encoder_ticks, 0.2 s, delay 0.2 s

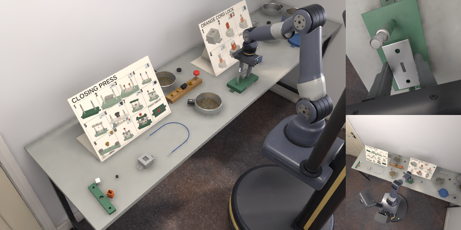R joints 16 31 91 0 58 74, 475 -116 71, -1 0 -100, 100 1 -1, 36. Torso joints 436. Base. Camera -168 1090 1060, 49 -51 -71, -72 -70 0
2225,2402,3082,2044,2710,2892,36,436,0,0,2048

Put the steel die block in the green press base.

2225,2440,3103,2043,2651,2892,1,436,0,0,2048
